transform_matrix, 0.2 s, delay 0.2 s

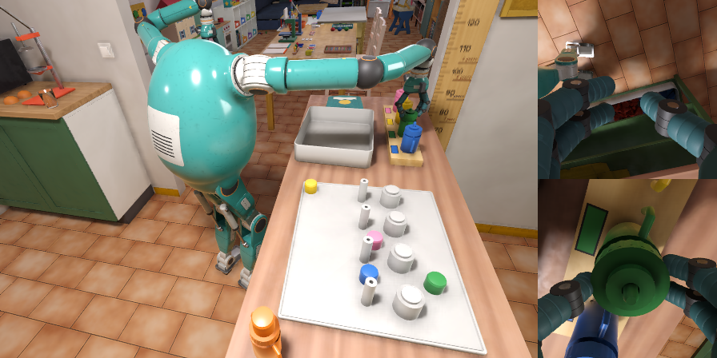R 499 -591 951, 2 -1 -100, 76 -65 2, 47, tips 0 -31 144, 12 32 146, -12 33 146. L 333 329 1097, -1 0 -100, 100 8 -1, 19, tips 0 19 145, 12 -17 147, -12 -17 147. Base. Camera -654 -853 1475, 59 53 -61, 63 -78 -6
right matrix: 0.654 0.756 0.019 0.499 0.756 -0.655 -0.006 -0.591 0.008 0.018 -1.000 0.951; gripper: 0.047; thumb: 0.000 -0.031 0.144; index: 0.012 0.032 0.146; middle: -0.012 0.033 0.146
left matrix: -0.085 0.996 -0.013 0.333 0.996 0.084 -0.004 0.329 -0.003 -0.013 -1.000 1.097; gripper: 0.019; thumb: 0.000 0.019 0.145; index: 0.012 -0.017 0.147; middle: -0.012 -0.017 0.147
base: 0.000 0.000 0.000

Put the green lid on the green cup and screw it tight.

right matrix: 0.976 0.215 0.021 0.498 0.215 -0.977 -0.009 -0.591 0.019 0.013 -1.000 0.949; gripper: 0.032; thumb: 0.000 0.006 0.128; index: 0.012 0.001 0.136; middle: -0.012 0.000 0.135
left matrix: -0.085 0.996 -0.013 0.333 0.996 0.085 -0.004 0.329 -0.003 -0.013 -1.000 1.097; gripper: 0.018; middle: -0.012 -0.016 0.147
